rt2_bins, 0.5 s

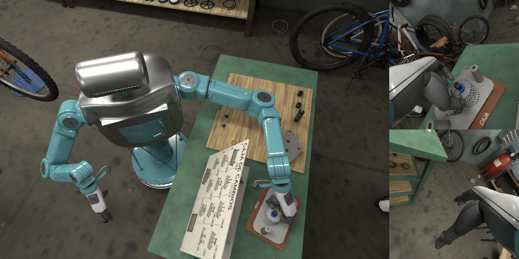R 425 -226 17, -10 0 -100, 100 0 -10, 96, tips 15 -12 123, 21 106 124, 4 106 125. L 658 422 108, 4 -18 -98, -93 -36 3, 17, tips 17 -24 106, 17 -70 108, 6 -43 74. Base. Camera 741 138 1026, -49 8 -87, 26 96 -6

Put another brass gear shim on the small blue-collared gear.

0 128 128 128 128 128 128 0 128 128 128 128 128 128 128 128 128 74 140 173 127 126 86 196 128 129 128 128 127 128 128 128 128 128 128 128
